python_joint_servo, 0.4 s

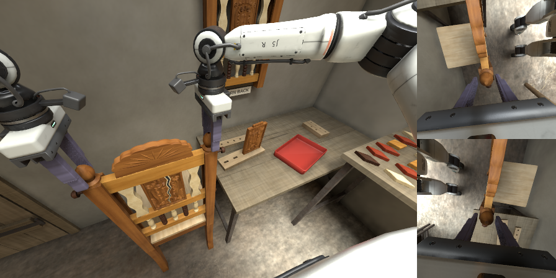R joints 116 33 -110 93 -68 85 -36, 479 -158 377, 0 -1 -100, 100 4 0, 52. L joints 124 36 -120 98 -64 79 -36, 467 187 378, 0 0 -100, -100 -3 0, 52. Torso joints 371. Base. Head -20 41. Camera 149 -29 697, 70 -26 -66, -34 -94 0
right.servo_j([2.027, 0.573, -1.913, 1.631, -1.195, 1.480, -0.634])
right.gripper.move(0.052)
left.servo_j([2.172, 0.635, -2.095, 1.714, -1.112, 1.380, -0.630])
left.gripper.move(0.052)
torso.move(0.371)
base.move(0.000, 0.000, 0.000)
head.move(-0.351, 0.723)

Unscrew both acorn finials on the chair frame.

right.servo_j([2.023, 0.560, -1.907, 1.632, -1.194, 1.470, -0.619])
left.servo_j([2.165, 0.619, -2.088, 1.713, -1.111, 1.372, -0.615])
base.move(0.000, 0.000, -0.001)
